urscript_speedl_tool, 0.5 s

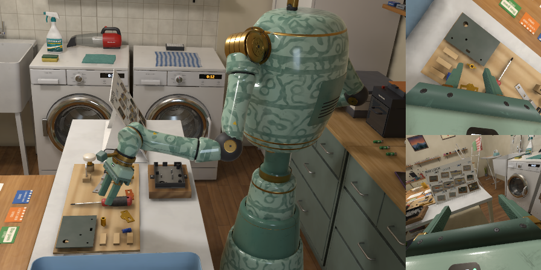R 247 714 2023, -98 14 10, 10 1 99, 110. L -249 799 1254, -38 90 -20, -50 -1 87, 47. Base. Camera 910, 3 41 91, 100 -6 0

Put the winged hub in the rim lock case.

speedl(in_tool([0.000, 0.000, 0.000, 0.00, 0.00, 0.00]), a=5) # right
rq_move(0) # right
speedl(in_tool([-0.030, 0.000, 0.070, 0.07, -0.04, -0.03]), a=5) # left
rq_move(190) # left
set_base([0.000, 0.000, 0.000])
